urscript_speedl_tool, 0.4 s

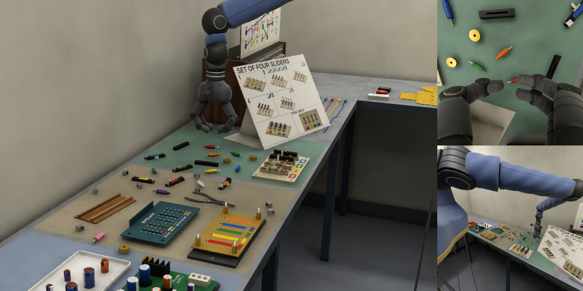R -3 547 1765, 0 100 0, -92 0 40, 22, tips 0 -23 159, 15 21 160, -15 22 160. Base. Camera 1465, 1 32 95, 100 -2 0

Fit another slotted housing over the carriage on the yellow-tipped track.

speedl(in_tool([-0.027, 0.176, 0.024, 0.02, -0.01, 1.06]), a=5)
rq_move(219)
set_thumb([0.000, 0.000, 0.000])
set_index([0.000, 0.000, 0.000])
set_middle([0.000, 0.000, 0.000])
set_base([0.000, 0.000, 0.000])
